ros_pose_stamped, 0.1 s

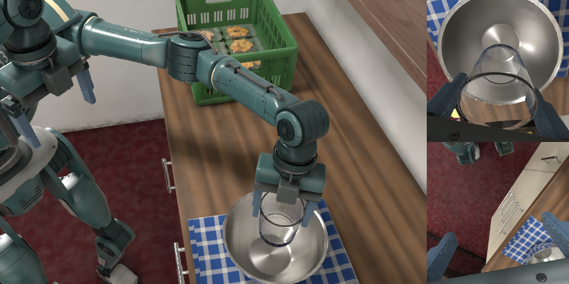R 285 47 1251, 0 0 -100, 0 100 0, 110. L 640 184 1079, 5 -17 -99, 94 35 -2, 79. Camera 748 -182 1701, -38 54 -75, 83 56 -1
right_pose: {position: {x: 0.2848, y: 0.0465, z: 1.2505}, orientation: {x: 0.000, y: -1.000, z: 0.000, w: 0.000}}
right_gripper: {position: 0.1100}
left_pose: {position: {x: 0.6404, y: 0.1840, z: 1.0791}, orientation: {x: 0.566, y: 0.820, z: -0.055, w: 0.067}}
left_gripper: {position: 0.0790}

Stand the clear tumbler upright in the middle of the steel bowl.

right_pose: {position: {x: 0.2847, y: 0.0466, z: 1.2505}, orientation: {x: 0.000, y: -1.000, z: 0.000, w: 0.000}}
left_pose: {position: {x: 0.6395, y: 0.1846, z: 1.0726}, orientation: {x: 0.566, y: 0.820, z: -0.056, w: 0.067}}
left_gripper: {position: 0.0706}
